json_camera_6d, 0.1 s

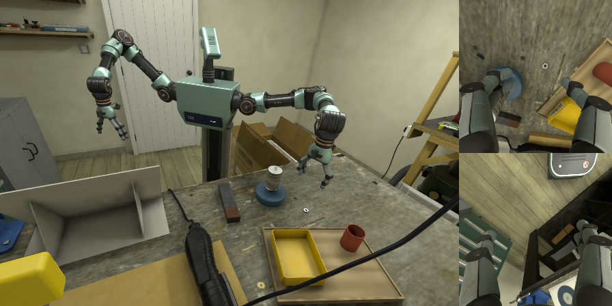R -578 -95 1030, -6 85 52, 95 20 -23, 126, tips 0 -75 146, 12 74 147, -12 74 147. L 320 95 813, -6 84 54, 53 48 -70, 79, tips 0 51 146, 12 -45 147, -12 -45 147. Base. Camera 636, 6 -85 -52
{"right": {"position": [-0.578, -0.095, 1.030], "rotation": [0.299, -0.486, 0.821, 0.952, 0.204, -0.227], "gripper": 0.126, "thumb": [0.000, -0.075, 0.146], "index": [0.012, 0.074, 0.147], "middle": [-0.012, 0.074, 0.147]}, "left": {"position": [0.320, 0.095, 0.813], "rotation": [0.849, -0.241, 0.471, 0.526, 0.484, -0.700], "gripper": 0.079, "thumb": [0.000, 0.051, 0.146], "index": [0.012, -0.045, 0.147], "middle": [-0.012, -0.045, 0.147]}, "base": [0.000, 0.000, 0.000]}

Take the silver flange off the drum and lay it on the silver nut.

{"right": {"position": [-0.579, -0.095, 1.030], "rotation": [0.299, -0.486, 0.821, 0.952, 0.203, -0.227], "gripper": 0.126, "thumb": [0.000, -0.075, 0.146], "index": [0.012, 0.074, 0.147], "middle": [-0.012, 0.074, 0.147]}, "left": {"position": [0.270, 0.068, 0.817], "rotation": [0.908, -0.178, 0.378, 0.414, 0.503, -0.759], "gripper": 0.073, "thumb": [0.000, 0.048, 0.146], "index": [0.012, -0.042, 0.147], "middle": [-0.012, -0.042, 0.147]}, "base": [0.000, 0.000, 0.000]}
